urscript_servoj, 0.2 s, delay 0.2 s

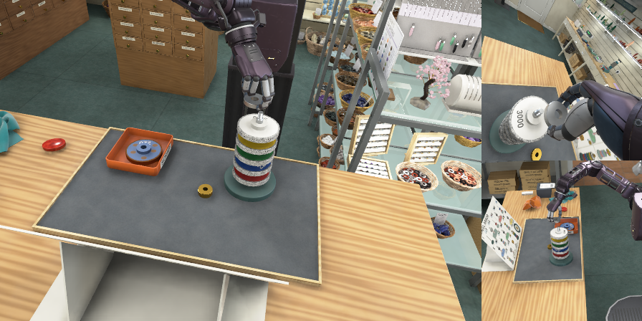R joints 123 25 -108 86 110 -54 16, 545 12 275, 0 0 -100, 72 69 0, 40, tips 12 12 104, 21 65 105, 5 65 105, -9 35 47, -18 35 43. Torso joints 655. Base. Camera 1192 36 661, -75 -4 -66, -14 99 10
servoj([2.1538, 0.4334, -1.8772, 1.5059, 1.9236, -0.9475, 0.2793])
rq_move(127)
set_thumb([0.012, 0.012, 0.104])
set_index([0.021, 0.065, 0.105])
set_middle([0.005, 0.065, 0.105])
set_ring([-0.009, 0.035, 0.047])
set_little([-0.018, 0.035, 0.043])
set_torso([0.655])
set_base([0.000, 0.000, 0.0000])

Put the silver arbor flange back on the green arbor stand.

servoj([2.1408, 0.4140, -1.8955, 1.5633, 1.8970, -0.8928, 0.3309])
rq_move(174)
set_thumb([0.014, 0.026, 0.103])
set_index([0.019, 0.058, 0.104])
set_middle([0.005, 0.058, 0.104])
set_little([-0.018, 0.034, 0.044])
set_base([0.000, 0.000, 0.0001])
